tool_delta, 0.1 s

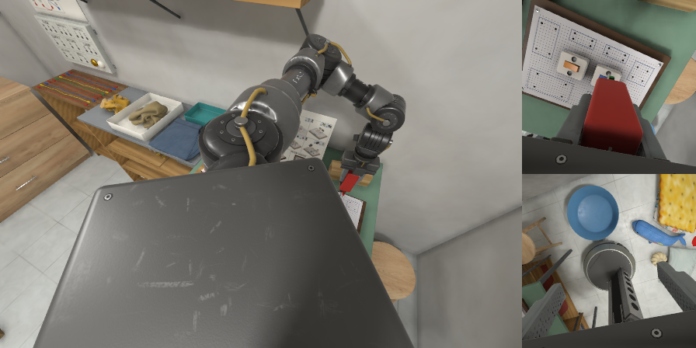R 325 276 -423, 0 100 0, -50 0 -87, 110. L 332 601 441, 0 100 0, 95 0 -30, 42. Base. Head 80 52. Camera 821, 0 79 61, 100 0 0

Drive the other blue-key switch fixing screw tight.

R500501500 L500501500500501500490 B500500500
